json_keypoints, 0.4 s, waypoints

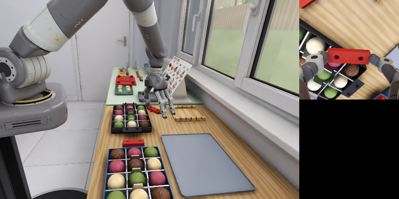R 564 69 98, 2 -1 -100, 31 -95 2, 77, tips 0 -51 176, 30 99 174, 0 48 178, -30 99 174. Base. Camera 182 -659 462, 40 84 -37, 91 -42 5
{"arm": {"points": [561.4, 70.1, 218.3, 548.5, 114.5, 97.5, 578.6, 22.8, 99.2], "thumb": [0.0, -51.5, 175.7], "index": [30.3, 99.1, 174.4], "middle": [0.0, 48.3, 177.8], "ring": [-30.3, 99.2, 174.3]}, "base": [0.0, 0.0, 0.000]}

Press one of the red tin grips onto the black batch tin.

{"arm": {"points": [518.1, 45.5, 218.3, 496.6, 78.6, 97.8, 542.6, 11.0, 98.9], "thumb": [0.0, -17.5, 168.7], "index": [30.3, 96.2, 176.0], "middle": [0.0, -0.8, 162.8], "ring": [-30.3, 96.3, 176.0]}, "base": [-0.1, 0.0, 0.000]}
